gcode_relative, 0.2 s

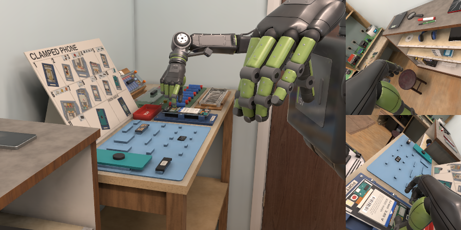R 373 -428 57, -1 1 -100, 30 96 0, 38, tips 15 11 114, 15 84 116, 6 44 74, -10 40 66, -22 39 60. L 295 368 278, 0 1 -100, -83 -55 -1, 96, tips 15 12 123, 21 -106 124, 4 -106 125, -13 -107 122, -28 -104 102. Base. Camera 439 792 388, -4 -96 -29, -100 4 1

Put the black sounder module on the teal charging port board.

T1 G91 G1 X5.8 Y50.4 Z4.2 A0.0 B0.0 C0.0 S38.3
T1 M100 (thumb) -1.5 -0.2 0.4
T2 G91 G1 X-0.4 Y-0.1 Z0.2
